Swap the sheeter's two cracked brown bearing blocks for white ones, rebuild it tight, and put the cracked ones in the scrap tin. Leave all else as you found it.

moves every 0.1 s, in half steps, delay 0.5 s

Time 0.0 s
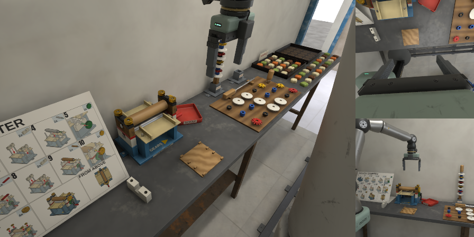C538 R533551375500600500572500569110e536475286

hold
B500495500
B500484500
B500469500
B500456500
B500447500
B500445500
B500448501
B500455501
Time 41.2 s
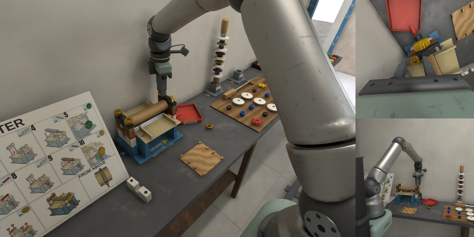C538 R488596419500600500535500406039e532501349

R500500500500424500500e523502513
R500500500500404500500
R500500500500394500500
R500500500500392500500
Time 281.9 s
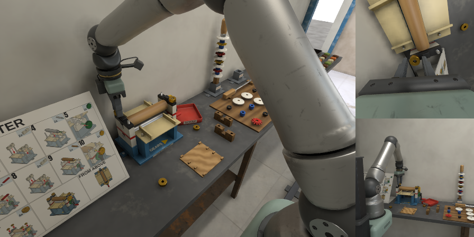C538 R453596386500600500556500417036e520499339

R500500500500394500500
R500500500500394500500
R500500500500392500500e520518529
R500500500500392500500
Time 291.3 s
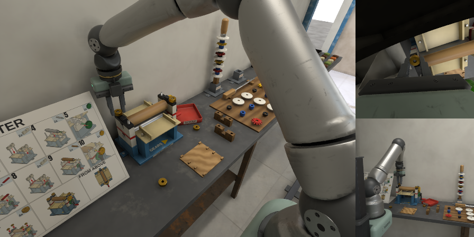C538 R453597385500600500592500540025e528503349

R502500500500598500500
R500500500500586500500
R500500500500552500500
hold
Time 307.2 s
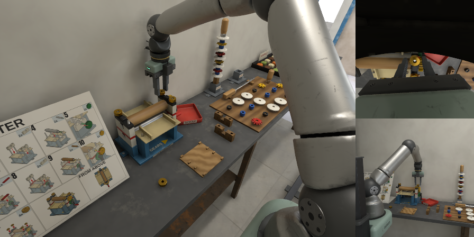C538 R487596418500600500555500584036e550507360

R502500500500396500500
R498500500500406500500
R498502500500420500500
R502500500500452500500
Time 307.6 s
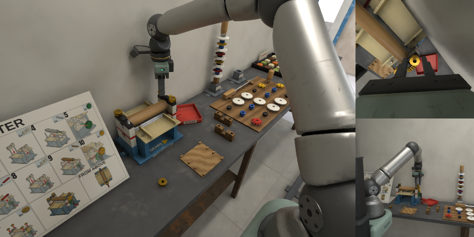C538 R487596419500600500475500597036e554511364

hold
R500500500
R498502500500500500464
hold
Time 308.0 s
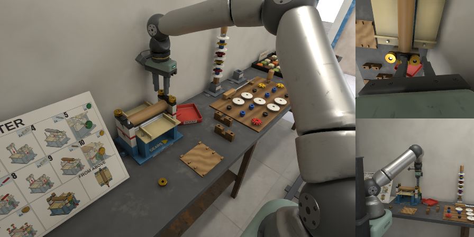C538 R487596418500600500414500551036e559515367

R500500500
hold
R500500500500508500500
R500500500500540500500e498498498
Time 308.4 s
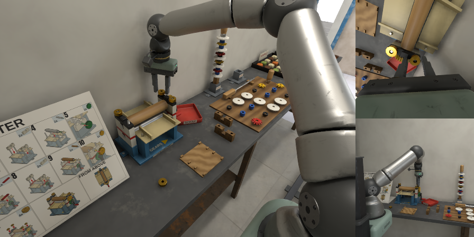C538 R488596418500600500405500531036e560516368

R500500500500576500500
R500500500500596500500
R500500500500604500500
R500500500500608500500
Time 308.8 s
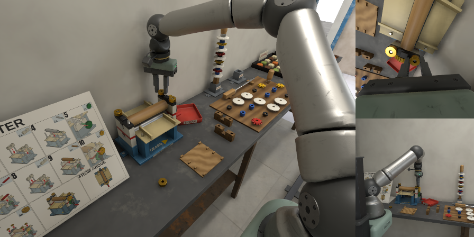C538 R487596418500600500405500532025e559516368

R500500500500608500500e483482485
R500500500500606500500
R500500500500608500500
R500500500500608500500
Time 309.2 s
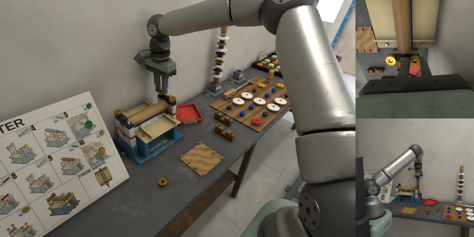C538 R487596418500600500432500573025e557514366

R500500500500608500500e479486485
R500500500500608500500
R500500500500608500500
R500500500500608500500
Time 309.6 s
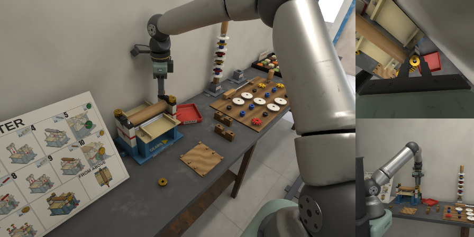C538 R487596419500600500508500600025e553510363

R500500500500608500500e479490487
R500500500500606500500
R500500500500606500500
R500500500500608500500
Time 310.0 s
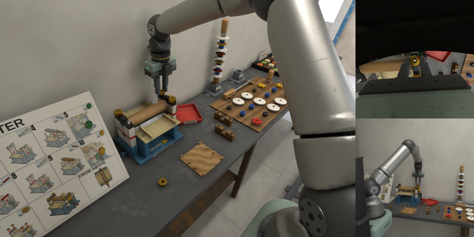C538 R487596419500600500579500561025e548506359

R500500500500606500500
R500500500500590498500e482496491
R500500500500570500500
R500500500500548500500
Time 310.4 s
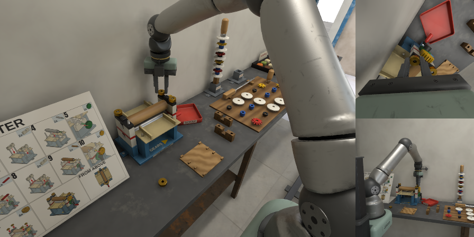C538 R487596419500600500598500482025e542503355

R500500500500528500511
R500500500500514500500
hold
hold
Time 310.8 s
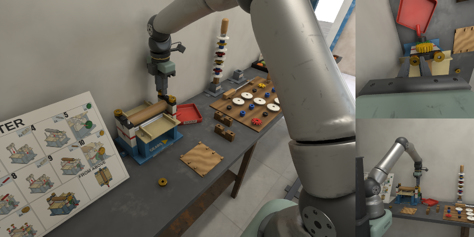C538 R488596419500600500552500415025e537502352

hold
hold
R500500500500456500500
R500500500500412500500
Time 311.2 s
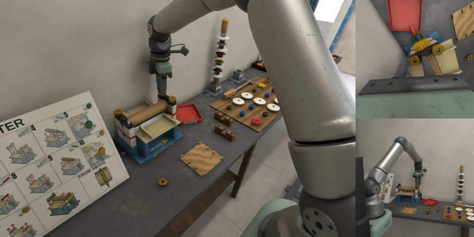C538 R488596419500600500535500406036e536501351

R500500500500396500500
R500502500500394500500
R500502500500392500500e529512520
R500500500498392500500
R500500500500394500500
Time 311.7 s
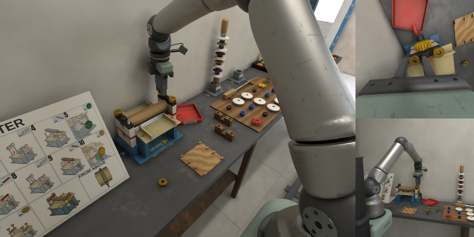C538 R487596419500600500556500417036e536502351

R500500500500394500500
R502500500500392500500
R500500500500392500500e527514520
R500500500500394500500
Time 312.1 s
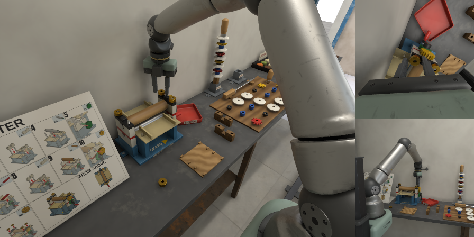C538 R487596419500600500599500485036e542503355

R500502500500394500500
R500500500500392500500
R500500500500392500500e523520519
R500500500500394500500
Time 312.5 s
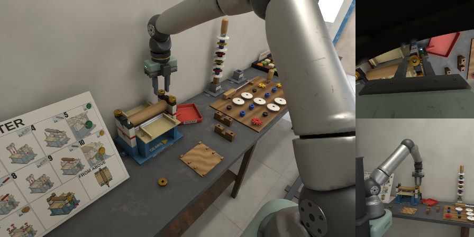C538 R487596418500600500571500571036e549506359

R500500500500394500500
R500500498500392500500e521524517
R498500500500394500500
R500500502500406500500
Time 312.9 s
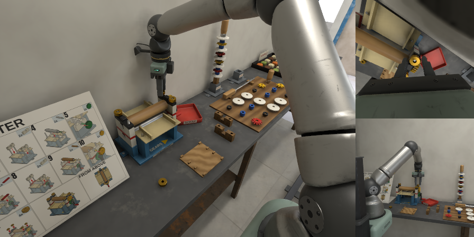C538 R487596418500600500496500600036e554510363

R500500500500420500500
R502500500500454500500
R500500500500486500500
hold
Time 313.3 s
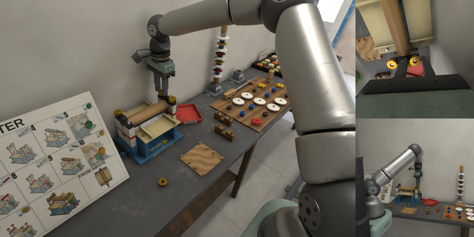C538 R488596418500600500430500572036e557514366

R500502500500500500464
hold
R500500500
hold
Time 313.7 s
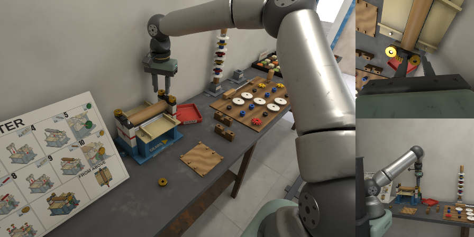C538 R488596419500600500405500532036e560517368

R500500500500506500500
R500500500500540500500e498496498
R500500500500576500500
R500500500500596500500
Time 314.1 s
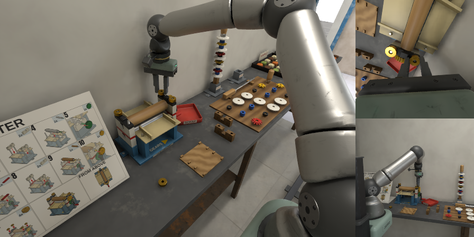C538 R487596419500600500405500531025e560517368

R500500500500604500500
R500500500500608500500e481480485
R500500500500608500500
R500500500500608500500
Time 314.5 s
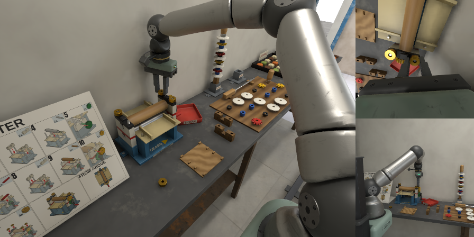C538 R487596419500600500414500551025e559516368

R500500500500608498500e479484485
R500500500500608498500
R500500500500606500500
R500500500500606500500
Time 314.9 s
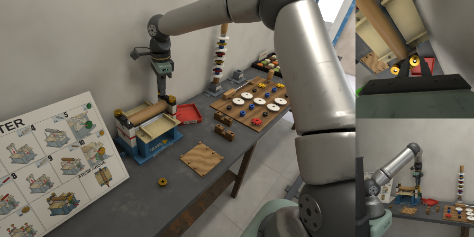C538 R487596419499600500477500597025e555512365

R500500500500608500500
R500500500500608498500e477490485
R500500500500608498500
R500500500500608500500
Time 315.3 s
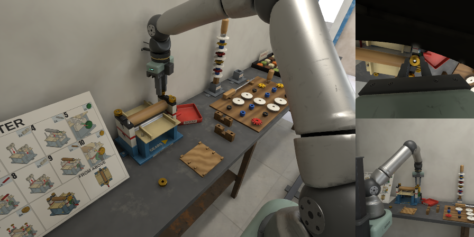C538 R487596419500600500565500576025e549507360

R500500500500608500500
R500500500500608500500
R500500500500604498500e479494487
R500500500500590498500
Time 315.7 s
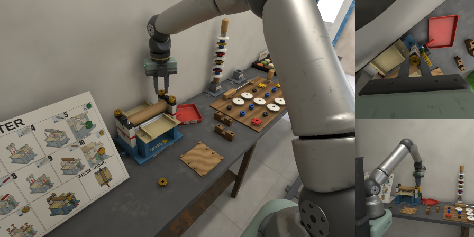C538 R487596419500600500599500513025e545505357

R500500500500570500500
R500500500500548500500
R500500500500528500511
R500500500500514500500
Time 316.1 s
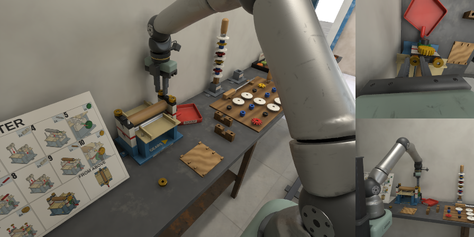C538 R487597419500600500577500436025e539502353

hold
hold
hold
hold
